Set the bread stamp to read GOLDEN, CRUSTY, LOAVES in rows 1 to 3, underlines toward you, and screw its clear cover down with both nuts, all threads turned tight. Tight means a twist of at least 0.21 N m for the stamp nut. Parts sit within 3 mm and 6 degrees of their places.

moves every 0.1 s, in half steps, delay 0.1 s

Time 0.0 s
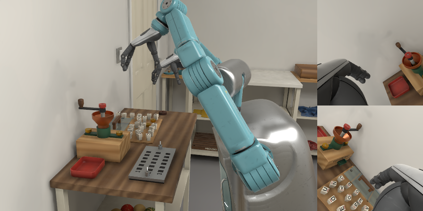C518 R512588620500600500400500503096t515488623i521606624m504606625e586588641 L488552525500600500600500497096t515512623i521394624m504394625e534549471

hold
Rm500498500
Ri498500500m500481499
Ri496500500m500456485
Ri495500500m501445462
Rm502460457
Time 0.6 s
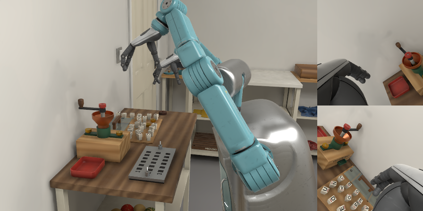C518 R512588620500600500400500503080t515488623i517606624m504560608e586588641 L488552525500600500600500497096t515512623i521394624m504394625e534549471

Ri498500500m502483470
hold
Rm500499494
Ri500499500m500500495 Lm500501500
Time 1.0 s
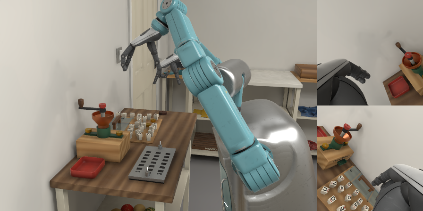C518 R512588620500600500400500503072t515488623i516605624m506543578e586588641 L488552525500600500600500497096t515512623i521394624m504394625e534549471

R506490507500496500500t500506501i500494501 L501500485t500494501i500506501m500506500
R513476516500492500500t500511501i500489501 L501500465t500489501i500511501m500512500e496488452
R521464522500488500500t500512501i500486501 L501500445t500489501i500512501m500512500e500482431
R524458526500484500500t500513500i500486500 L501500436t500488500i500512500m500512500e499486425
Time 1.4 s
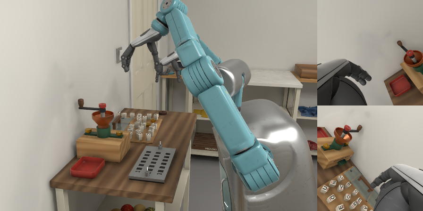C518 R515582623500600500400500496053t515500624i516591625m506543574e587586640 L488552517500600500600500497079t515501624i521407626m504406625e533547463

R527456531500482500500t500512500i500487500 L502500430t500488500i500511500m500512500
R527456533500482500500t500513500i500488500 L501500426t500488500i500510500m500512500
R530460535502480500500t500513500i500488500 L502498420t500488500i500510500m500511500
R532464536502480500500t500511500i500489500 L501498418t500492500i500504500m500502500
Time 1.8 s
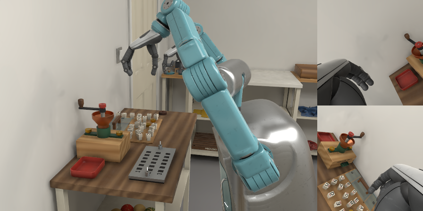C518 R521574630500600500401500484032t515513624i516577625m506543574e588582638 L489552503499600500600501497054t515488625i521419626m504419625e532546446

R532474538500478500500t500509500i500495500 L503500414t500501500m500502500
R533482540500478500500t500498500i500499500e509484492 L502500412t500499500i500502500m500502500
R535494540500478500500t500506499i500491499m500500499e513488493 L502500410t500492499i500508499m500505499
R537506539502478500500t500501500i499498500m500501500e514500497 L502500410t500498500i500503500m500502500
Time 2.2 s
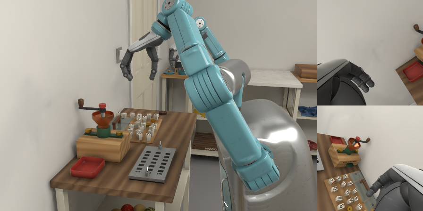C518 R528570638500600499405499468023t515519624i516570625m506543574e589579637 L489552485499600500600501497045t515483624i521423625m504423625e533549429

R535522542502476498500t500505499i500496499m500501500e516510499 L502500410t500495500i500504500m500503500
R533536542502478498500t501513497i501490497m500500498e517516503 L502500410t500502500i500498500m500499500
R535548542500478500500t500501500i500502500m500499500e522528506 L502500412i500498500m500499500
R535562540500478500500e528534506 L503500414
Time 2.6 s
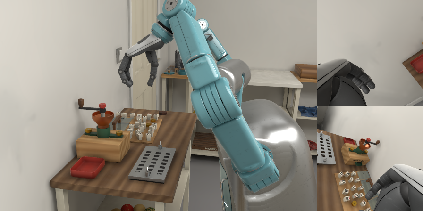C518 R535577647500600500412500453010t516529623i516563624m506544573e593583638 L490552466500600500600500497043t515482624i521424625m504423625e535554416

R535574540502478500500e535534503 L501498418
R532582538502478498500e542528495 L502500420
R532588536500478498500e545518491 L501500424
R532594536500480498500e544512487 L502500430
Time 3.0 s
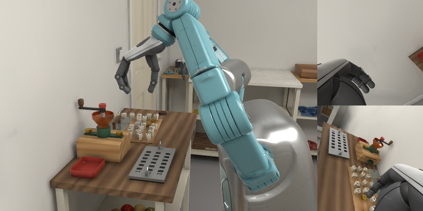C518 R542594655500600500421500439018t515523624i515570625m506543574e601590637 L490552449500600500600500497045t515483624i521423625m504423625e538558406

R530594537502482500500e535520491 L501500436
R527592533502482500500e522528497 L500500443
R524584528500484498500 L500500459
R524578526500486498500
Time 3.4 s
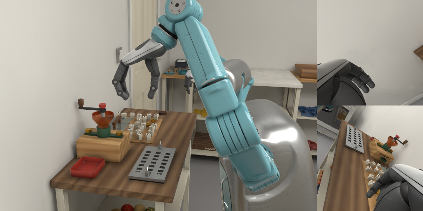C518 R549615662500600499430499428018t515523624i515570625m506543574e607595636 L490553437500600500600500497045t515483624i521423625m504423625e541561401

R516556519502490500500 L502500498
R506526509
hold
hold
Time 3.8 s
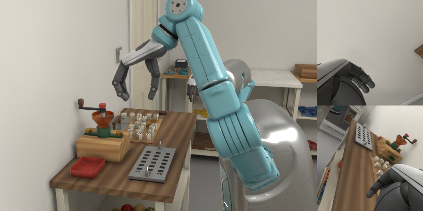C518 R550621664500600500432500426018t515523624i515570625m506543574e608597636 L491553437500600500600500497045t515483624i521423625m504423625e541562401

hold
L500498500
R500500500 L500496500
Re502494502 L502490500e502490502
R500502500e506488501 L502484500e504484501
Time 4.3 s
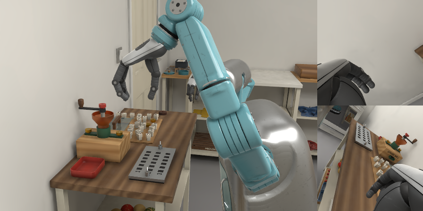C518 R550621664500600500432500426018t515523624i515570625m506543574e608597636 L491552436500600500600500497045t515483624i521423625m504423625e541561401

Re509484502 L504478501e504478501
Re509484502 L502476500e504474501
Re511480504 L500470500e505470503
Re511476504 L500466500e505468503
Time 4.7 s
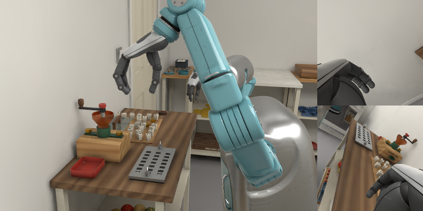C518 R550621664500600500432500426018t515523624i515570625m506543574e610593637 L491546436500600500600500497045t515483624i521423625m504423625e542555402

Re513474503 L500462502e505464505
R500502500e513472503 L500460500e505462505
Re513470503 L500458500e503460505
Re511468504 L500458500e505460505
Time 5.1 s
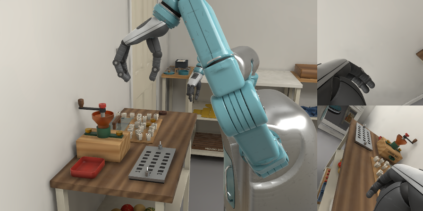C518 R550621664500600500433500426018t515523624i515570625m506543574e613588637 L491537437500600500600500497045t515483624i521423625m504423625e543547403

Re511468504 L500458500e504460507
Re509470504 L498456500e504460507
Re509468504 L498458500e503458505
R500498500500500500500e509464504 L498460500e505460503
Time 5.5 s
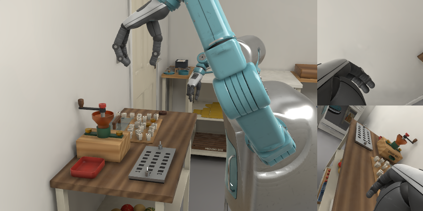C518 R550621664500600500432500426018t515523624i515570625m506543574e615581638 L491528437500600500600500497045t515483624i521423625m504423625e544538405

Re507466503 L498462500e505462503
Re505472503 L498466498e503466504
Re505476503 L498470500e501472504
Re502478502 L498474500e501476504
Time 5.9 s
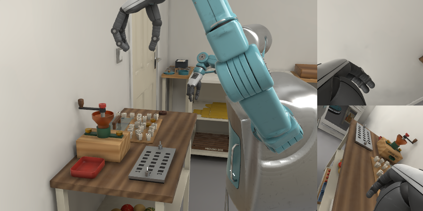C518 R550621664500600500433500426018t515523624i515570625m506543574e617575639 L491521436500600500600500497045t515483624i521423625m504423625e544531405

Re502482502 L498478500e503480504
R500498500 L498486500e501484504
L498490500e500490502
hold
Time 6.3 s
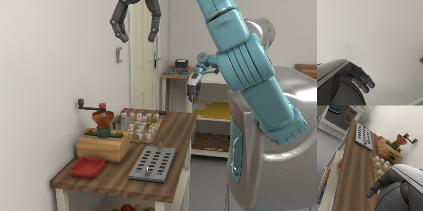C518 R550621664500600500433500426018t515523624i515570625m506543574e617572639 L490517437500600500600500497045t515483624i521423625m504423625e544527406

hold
hold
B499498503
B496491512
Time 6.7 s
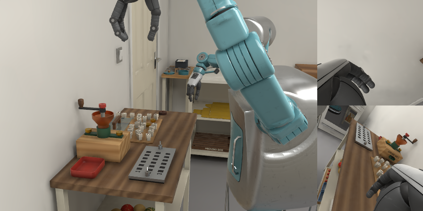C518 R550621664500600500433500426018t515523624i515570625m506543574e617571639 L491517436500600500600500498045t515483624i521423625m504423625e545527406

B492481526
L503498504 B488470541
B485461553
B483454562
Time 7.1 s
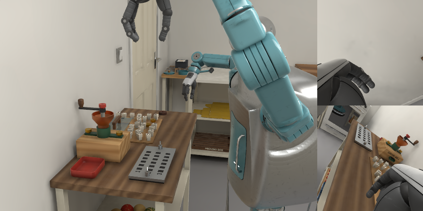C518 R540621668500600500440500420018t515523624i515570625m506543574e607571652 L502517435500600500600500507045t515483624i521423625m504423625e562527412

B482449568
B482447571
B482448571
R500500500 B482451567
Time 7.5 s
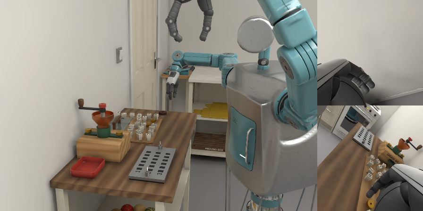C518 R515621673500600500458500409018t515523624i515570625m506543574e584571672 L527517438500600500596500528045t515483624i521423625m504423625e591527428

B484456560
B486463551
B489471539
B493482525
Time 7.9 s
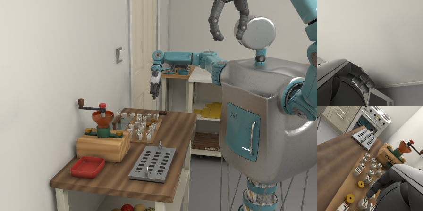C518 R493621674500600500476500403018t515523624i515570625m506543574e564571683 L549517445500600500589500545045t515483624i521423625m504423625e611527443

B497493511
hold
hold
hold
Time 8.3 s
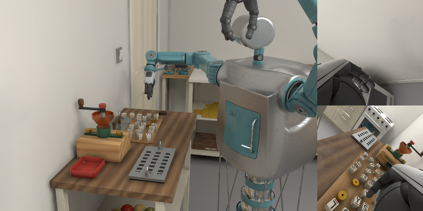C518 R491621673500600500477500403018t515523624i515570625m506543574e562571684 L551517445500600500588500547045t515483624i521423625m504423625e613527445

hold
hold
hold
R500518498t500501500
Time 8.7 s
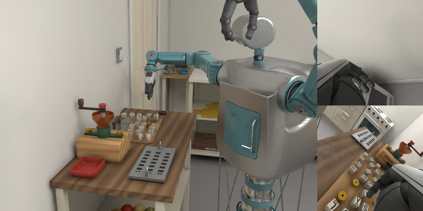C518 R491621673500600500477500403018t515523624i515570625m506543574e562571684 L551517445500600500588500547045t515483624i521423625m504423625e613527445

R497538496t500503500i500498500
R495562495t500501500i500500501
R493574495t500504500i500497500
R495568497500498500500t500499500i499500500
